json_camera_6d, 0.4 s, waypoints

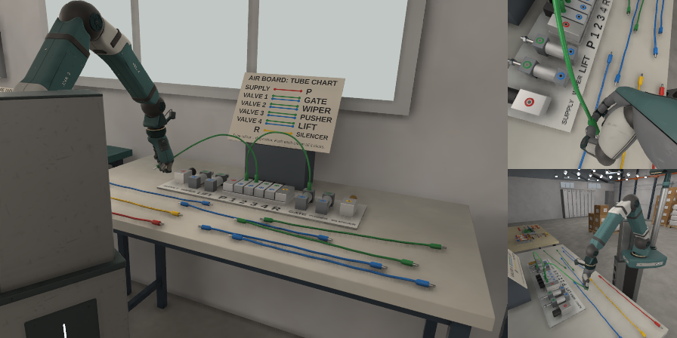R -335 -7 1375, -39 55 74, 54 79 -31, 1, tips 18 35 105, 18 57 108, 7 44 63. Base. Camera 502, 4 -96 -29
{"arm": {"position": [-0.335, -0.007, 1.375], "rotation": [0.749, -0.278, 0.602, 0.538, 0.785, -0.307], "gripper": 0.001, "thumb": [0.018, 0.035, 0.105], "index": [0.018, 0.057, 0.108], "middle": [0.007, 0.044, 0.063]}, "base": [0.000, 0.000, 0.000]}

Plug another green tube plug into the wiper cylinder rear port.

{"arm": {"position": [-0.302, -0.033, 1.380], "rotation": [0.529, -0.674, 0.515, 0.777, 0.629, 0.025], "gripper": 0.000, "thumb": [0.020, 0.052, 0.096], "index": [0.022, 0.041, 0.097], "middle": [0.007, 0.044, 0.063]}, "base": [0.000, 0.000, 0.000]}
